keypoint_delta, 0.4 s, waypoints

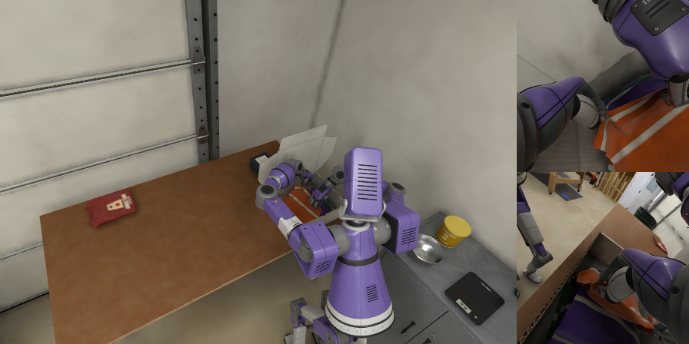R 422 1279 1059, 0 100 0, -86 0 -50, 0, tips 16 43 122, 22 58 125, 4 57 124, -13 53 122. L 366 1266 1187, 0 100 0, -86 0 -51, 0, tips 16 -49 121, 19 -58 125, 4 -51 123, -13 -51 121. Base. Camera 1390, 5 70 71, 100 -8 0

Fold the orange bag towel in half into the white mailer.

R521523512501499500501499500t501514494i499487495m500495498r500500500 L524528514500501501500501501t504472483i501523490m501505497r500500500 B500500500
